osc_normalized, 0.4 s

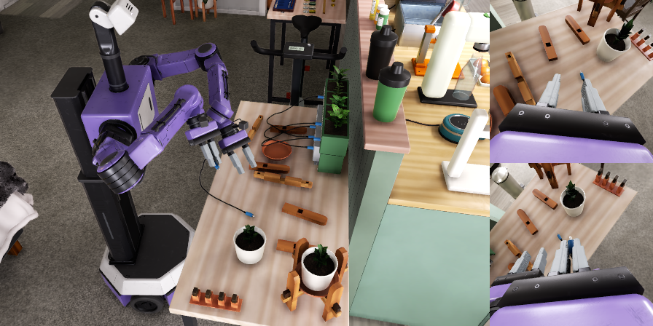R 403 -283 229, 37 -50 -78, -81 -58 -1, 11. L 505 -220 144, 44 -58 -69, -79 -61 0, 42. Base. Camera 519 -1217 1086, -2 73 -68, 100 1 -1

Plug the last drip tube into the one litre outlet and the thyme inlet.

[-0.056, -0.027, -0.082, 0.034, 0.029, -0.053, 1.00, -0.023, -0.192, -0.205, -0.008, 0.005, -0.174, 0.11, 0.000, 0.000, 0.000]
